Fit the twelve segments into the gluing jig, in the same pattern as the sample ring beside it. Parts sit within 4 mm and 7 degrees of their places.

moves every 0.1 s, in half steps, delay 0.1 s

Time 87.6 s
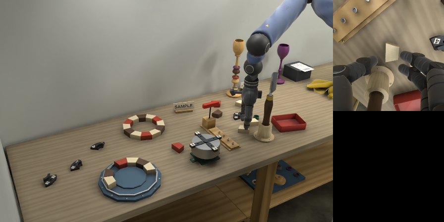C528 R592704595500600500519500598044t500466676i515533678m485533678e662574664

R496500505
R495502507500496500500
R496504505
R497510503499498502500
R497514503499498502500t500502500i500498500m500498500
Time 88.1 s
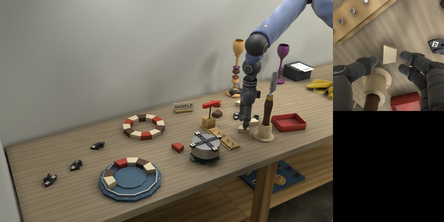C528 R590705597500600500516500599044t500466676i515533678m485533678e662574664

R499520502t500503500
R500524500i500497500m500497500
R499520497t500510500i500490500m500490500
R499514497t500502500i500499500m500498500
Rt500505499i500497499m500496499
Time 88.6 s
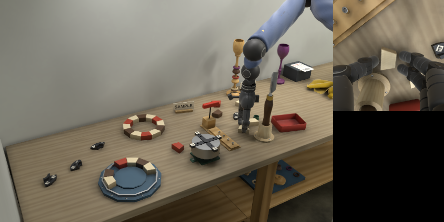C528 R590711598500600500515501599036t500470676i515529678m485529678e661578665

R501500498t500501500i500499500m500499500
Rt500504499i500496500m500496499
Rt500507498i500494499m500494498
Rt500508498m500493499
Rm500494499
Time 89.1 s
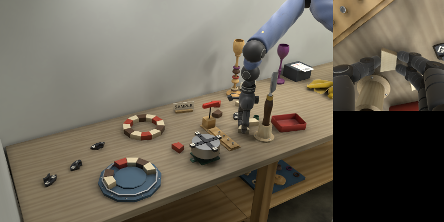C528 R590712598500600500515501599030t500474676i515526678m485526678e661579665

hold
hold
Rm500494498
R501496498
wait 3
R500478496
R500458496e512476497
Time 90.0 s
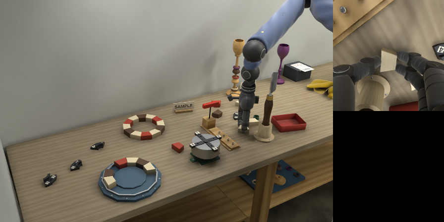C528 R590711598500600500515501599029t500474676i515526678m485525678e661578665

R497438492502498501500
R490426487
R472418473501498498500
R455420459e464448467
R440432446501496498500
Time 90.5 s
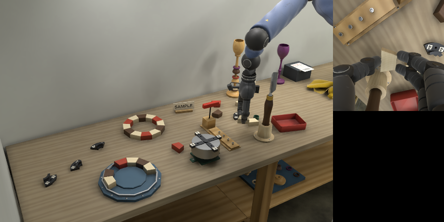C528 R587696595499600500514500599029t500474676i515526678m485525678e661570662

R431446438
R427464432
R423476430500498500500e417482449
R422486429500496500500e415484444
R420490429e416490442
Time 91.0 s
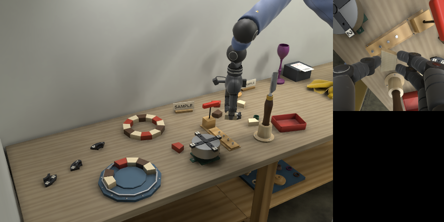C528 R566683578500600500511500599029t500474676i515526678m485525678e636558645

R420494427499498502500e420498444
R420496427499498502500e422502443
R420498429499496502500e424506439
R420498429e425508435
R420498429e428508434
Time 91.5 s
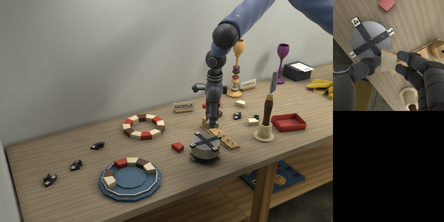C528 R546682561501600500509500600029t500474676i515526678m485525678e619557631

R422498427499498502500e432508431
R422496427499496502500
R420496429
R420498429501498503500
R422500429501498503500
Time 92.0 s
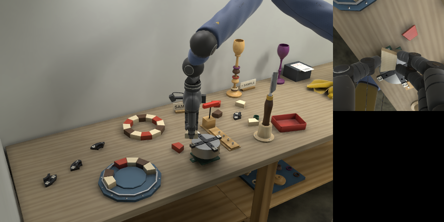C528 R524682542501600500507500600029t500474676i515526678m485525678e600558611

R420498427501498503500
R420496427499498502500
R420498427499496502500
R422498429
R420500429501498503500
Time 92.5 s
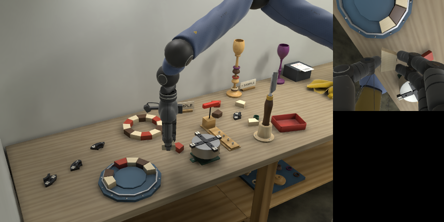C528 R500682522501600500504500600029t500474676i515526678m485525678e582564582

R420504429501498503500
R422512429501496503500
R423518430
R426530434501498503500
R431544438501498503500
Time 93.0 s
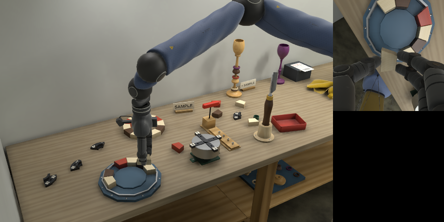C528 R480685505501600500502500600029t500474676i515526678m485525678e573570558

R448554454
R465558470501498503500
R484548487
R495534496
R499516502
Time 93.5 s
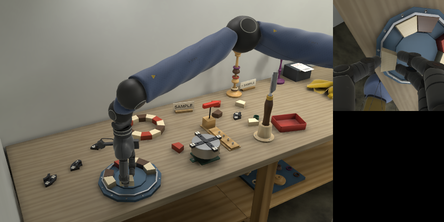C528 R467699494501600501500499600029t500474676i515526678m485525678e567585537

hold
R504496502499500502500
R504496500
hold
hold
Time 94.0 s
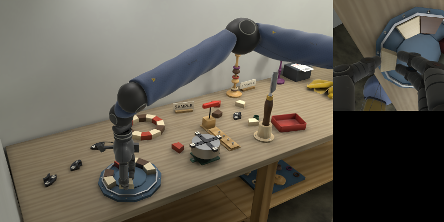C528 R467701494500600500500500600029t500474676i515526678m485525678e566586538

hold
hold
R504496502i500494498m500495499
hold
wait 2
R502516501
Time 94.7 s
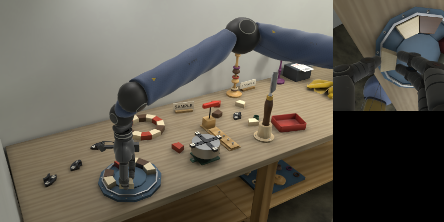C528 R467701494499600500500500600029t500474676i515526678m485525678e567586539

R503530503500502500500
R503530503
R502520501
R503516499
R503512499
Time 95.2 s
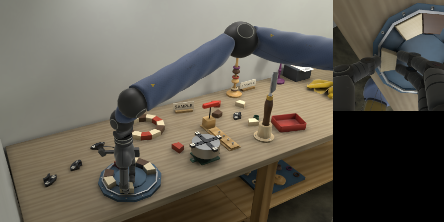C528 R467708495500600500501500600029t500474676i515526678m485525678e566591539

hold
R502500501
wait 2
Rt500503499i500497499m500497499
R503498499t500499500i500499500m500499500
R503496499t500498500i500502500m500502500
R503492499t500497500i500503500m500503500
R502480501t500497500i500504500m500505500
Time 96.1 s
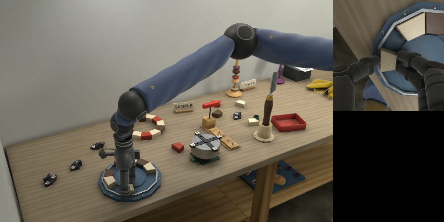C528 R467709495500600500501500600032t500472676i515527678m485526678e566591539

R503466503t500496500i500504500
R509452519m500504500
R515448541t500497500i500503500m500503500
R522452570t500498500
R529464591
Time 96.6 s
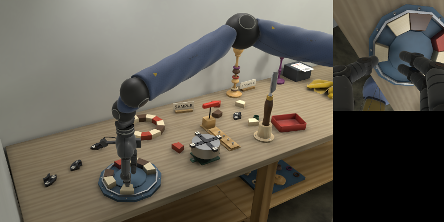C528 R469699501499600500501500600042t500467676i515531678m485532678e567584544

R531474600t500499500
R531480600499498497500
R534484599
R534486599
R535490600
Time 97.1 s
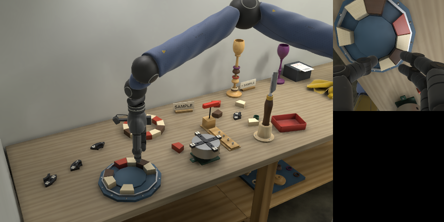C528 R478693530499600500500500600044t500466677i515532678m485532678e575573574

R536490598
R537492596
R539492597
R541494596
R544494595
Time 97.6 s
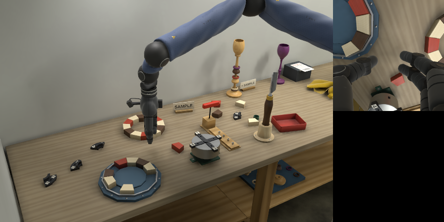C528 R487692555500600500500500600044t500466677i515532678m485532678e584569592

R545496593
R547494592500498500500
R550496591
R553496590e546490559
R555498589
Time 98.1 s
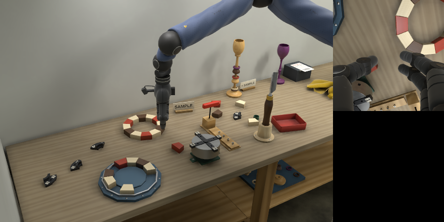C528 R501691583499600499499501600044t500466677i515532678m485532678e600565616

R556496587
R559498586
R560498584
R563498581e557514564
R566498579e561526570
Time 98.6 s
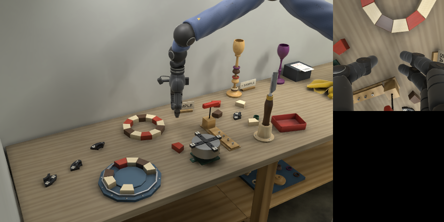C528 R517691606499600499499501600044t500466677i515532678m485532678e617564634

R568500579e564522564
R570500580501498498500
R571500578
R572502575
R573504573
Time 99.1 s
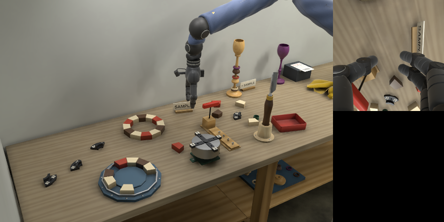C528 R536692628500600500499500600044t500466677i515532678m485532678e637566649

R575506574
R576508572
R575508569e577534548
R575512569e577542548
R576520567
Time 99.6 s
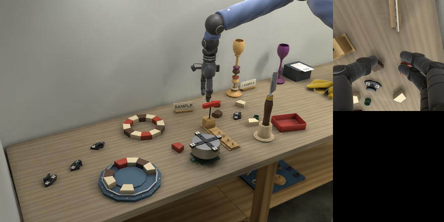C528 R554695646500600500499500600044t500466677i515532678m485532678e654570660

R564522558
R551526544
R534526528
R520524515
R507512503500498500500
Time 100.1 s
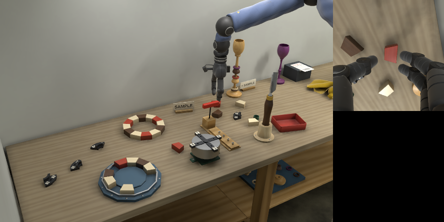C528 R568702659500600500499500600044t500466677i515532678m485532678e669577667

R503502499
hold
hold
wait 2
R500496496
R498496495
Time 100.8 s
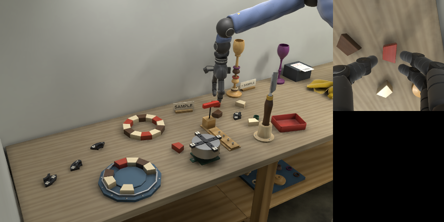C528 R569704659500600499498501600044t500466677i515532678m485532678e670578668

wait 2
R502496496
hold
R499504497502500501500
R495518502
R493528501t500501500m500498500
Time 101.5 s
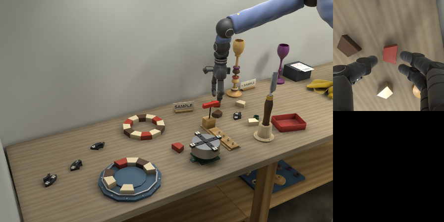C528 R568706659500600500498500600044t500466677i515532678m485532678e669579668

R496528500t500504499i500498500m500496499e489536506
R498522499t500507500i500493501m500492500e494540508
R503514499t500507500m500498500
R501504498t500502500i500498500m500498500
R501500498t500502500i500497500m500497500
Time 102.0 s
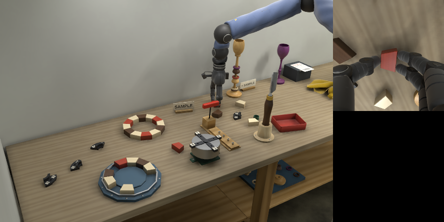C528 R567711659500600500498500600032t500473676i515527679m485527678e668584669

Rt500499500i500494500m500495500
Ri500495500
Rt500501500i500499500m500499500
Rt500505499i500499499m500499499
Rt500508498i500497499m500497499
R502488496t500509497i500495498m500495498
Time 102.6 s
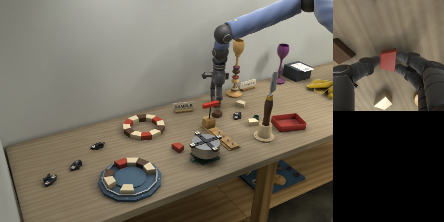C528 R567712659500600500498500600030t500473676i515525678m485525678e668585669

R500470496
R493450491502506501500t500508498i500494498m500494498
R483438480500514500500
R466436462500520500500
R448442445501526498500
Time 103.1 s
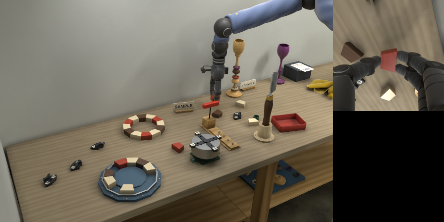C528 R564701657499600500505500600029t500474676i515525678m485525678e668581668

R433452432501528498500
R429464426501528498500e421482466
R430472424500526500500e422486464
R430476424500526500500e423492462
R432482421500528500500e423498461
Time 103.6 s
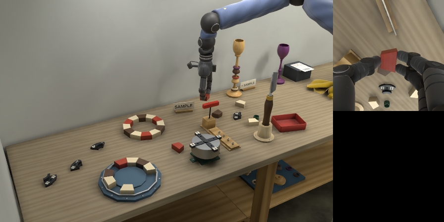C528 R544691637500600501532499595029t500474676i515525678m485525678e646575658

R431486418500528500500e420500457
R431486418499526502500e423500456
R434488415499526502500e425482446
R439492413500528500500e427482442
R440492411502528501500e428496445
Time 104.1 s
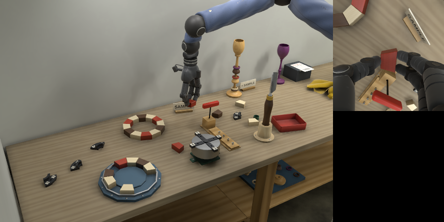C528 R526689615501600500555499583029t500474676i515525678m485525678e625571644

R443494410501528503500e431510448
R445496409499526502500
R449496406500526500500e435500439
R453496406500528500500e436488431
R455496402502528501500e441496434
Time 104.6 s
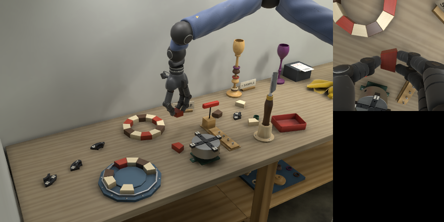C528 R511688591501600501575499567029t500474676i515525678m485525678e608570628

R459498402499526502500e443512441
R460498400499526502500
R465500400499528502500
R468502397500528500500e449498426
R471500396500526500500e451492420
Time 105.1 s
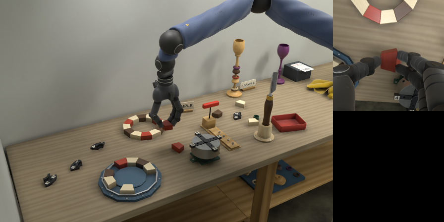C528 R501689568501600500588499548029t500474676i515525678m485525678e596572615

R472500392501526503500e453508427
R477506397499528502500e453526436
R479508397500528500500
R480508395500526500500e459514424
R482514394499526502500e461506418
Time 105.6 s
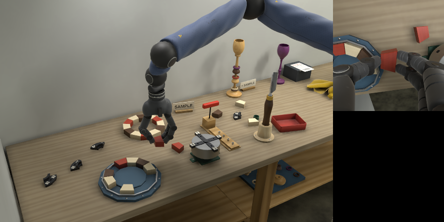C528 R493691537502600500598498521029t500474676i515525678m485525678e582573591

R482516394499528502500e464514421
R485522404500526500500
R486528420500522500500
R491530444499516502500
R497528466499512502500
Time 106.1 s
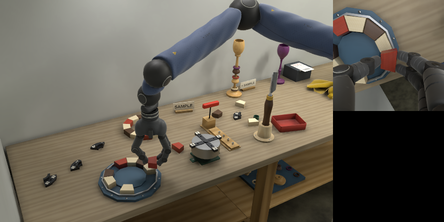C528 R489697516502600500600498501029t500474676i515525678m485525678e575577576

R501518483499508502500
R501506492
hold
hold
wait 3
R503500499
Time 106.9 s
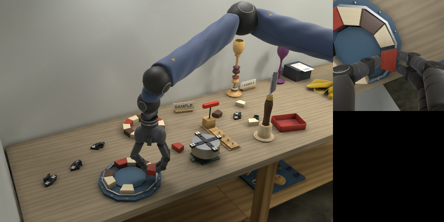C528 R488700513501600500600499496029t500474676i515525678m485525678e573581574

hold
hold
hold
R501502498
R499508497
R499516497
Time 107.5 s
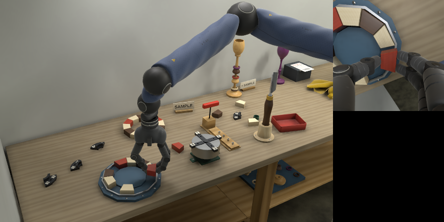C528 R488701513501600500600499496029t500474676i515525678m485525678e573582574

R499518497
R499516502
R498512504
R499512502
R501514498
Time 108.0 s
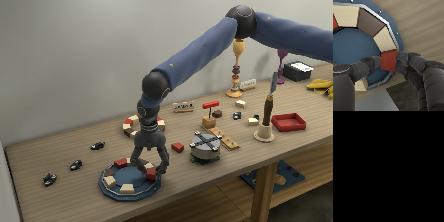C528 R487707514501600500600499496029t500474676i515525678m485525678e572585574

R501512498
R501510498
hold
R503500499502500501500
hold
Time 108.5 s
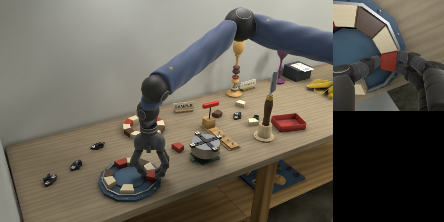C528 R487709514501600500600499496028t500474676i515525678m485525678e571587574

hold
Rt500504499i500497499m500497499
R501498498t500499500i500499500m500499500
R501496498t500498500i500502500m500502500
R503492499t500497500i500503500m500503500
R503480499t500497500i500504500m500504500
R503464499500502500500t500496500i500505500m500504500
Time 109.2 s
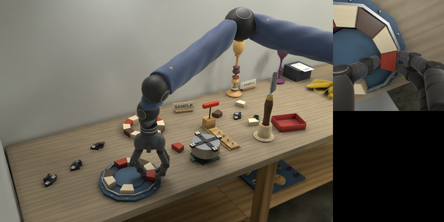C528 R487707514501600500600499496035t500471676i515528678m485528678e572586574

R504444502500506500500m500504500
R505426509500512500500t500497500i500504500m500503500e512458503
R506412527500516500500i500502500e522430505
R511408546500520500500e529428519
R514414565500522500500t500499500m500501500
